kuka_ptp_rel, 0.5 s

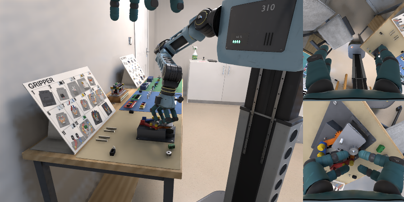R joints 23 64 -64 133 -145 76 155, 325 -207 61, 20 1 -98, -4 100 0, 18, tips 19 -17 109, 19 17 109, -19 17 109, -19 -17 109. L joints 113 10 -92 49 -74 106 -49, 563 87 448, 0 0 -100, 0 -100 0, 112, tips 19 66 131, 19 -66 131, -19 -66 131, -19 66 131. Torso joints 784. Base. Camera 695 350 401, -47 -82 -33, -87 50 0

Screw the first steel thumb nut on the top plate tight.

R: PTP_REL {A1 7.26, A2 3.16, A3 -5.28, A4 -2.20, A5 15.88, A6 -8.79, A7 -66.53}
